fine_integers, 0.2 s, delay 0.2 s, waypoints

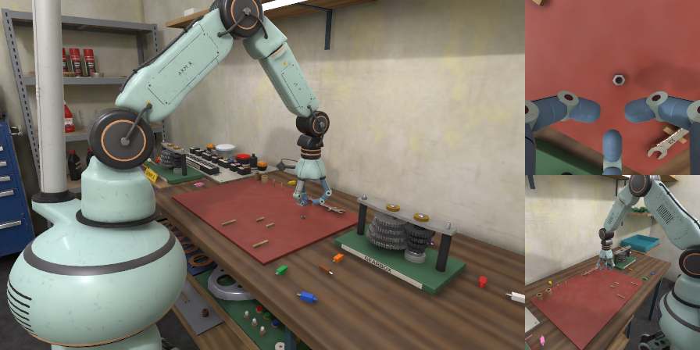R 450 -191 865, 0 0 -100, 99 -12 0, 25, tips 0 -20 132, 18 10 132, -18 10 133. Base. Camera -362 -630 1246, 76 58 -30, 61 -79 1
44954,-19053,86506,23500,20800,-15,2486,0,-2046,13227,1766,1027,13221,-1768,1020,13256,0,0,0

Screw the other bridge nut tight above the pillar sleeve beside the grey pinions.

44977,-18116,85182,19999,24180,-11,2467,0,-2039,13227,1755,1101,13211,-1762,1006,13263,11,23,5
